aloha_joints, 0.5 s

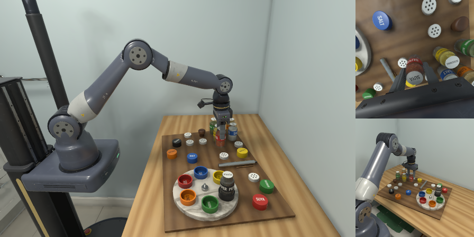R joints -15 57 52 0 70 8, 640 159 107, 2 0 -100, -13 99 -1, 43. Torso joints 571. Base. Camera 550 -625 556, -11 90 -43, 99 9 -6
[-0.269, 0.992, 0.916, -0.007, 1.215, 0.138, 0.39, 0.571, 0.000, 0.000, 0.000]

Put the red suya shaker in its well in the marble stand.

[-0.125, 0.777, 1.254, -0.005, 1.101, -0.006, 0.35, 0.571, 0.000, 0.000, 0.000]
